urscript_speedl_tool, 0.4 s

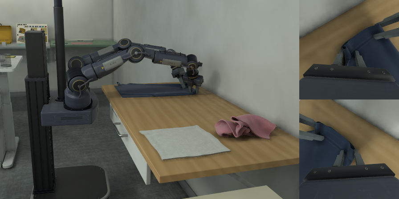R 282 465 1794, 20 86 47, 86 8 -51, 31. L 240 466 1918, 43 86 -28, -41 -9 -91, 35. Base. Camera 1354, 1 28 96, 100 -3 0

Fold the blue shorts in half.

speedl(in_tool([0.000, 0.000, 0.000, -0.01, -0.01, -0.01]), a=5) # right
rq_move(196) # right
speedl(in_tool([0.001, -0.001, 0.000, 0.00, 0.01, 0.01]), a=5) # left
rq_move(186) # left
set_base([0.000, 0.000, 0.000])
